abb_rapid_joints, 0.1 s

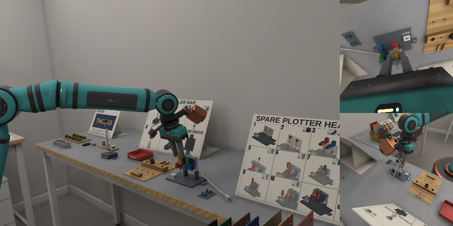R joints 12 13 87 7 68 -30, 824 -134 114, 22 7 -97, -29 96 0, 24. Camera 286 -1141 491, 45 88 -18, 88 -46 -8
MoveAbsJ [11.8,13.0,87.2,6.9,67.8,-30.4], vmax, fine, tool0;
g_MoveTo 23.9;

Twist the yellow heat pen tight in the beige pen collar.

MoveAbsJ [10.2,16.9,81.3,1.1,79.6,-27.1], vmax, fine, tool0;
